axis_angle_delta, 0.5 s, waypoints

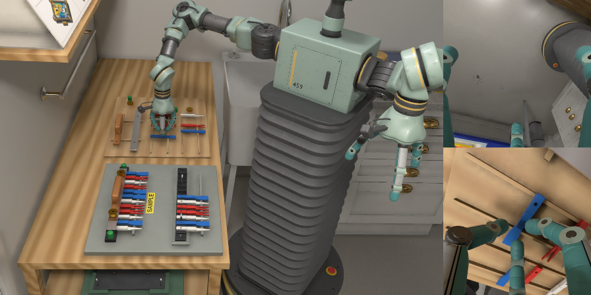R 248 -506 859, -1 1 -100, -76 -65 0, 24, tips 0 -20 147, 17 10 146, -17 10 147. L 511 366 1260, 0 0 -100, 0 -100 0, 142, tips 0 82 147, 71 -41 147, -71 -41 147. Base. Camera 1352 494 1818, -69 -45 -57, -59 81 7

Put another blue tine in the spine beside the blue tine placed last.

right position: -0.8 -1.2 -0.9; rotation: -0.70 -0.52 0.49 0.8; gripper: 2.5; index: 0.1 0.0 0.0; middle: 0.0 0.0 0.0
left position: 0.1 0.0 0.0; rotation: -0.50 -0.86 0.08 0.1
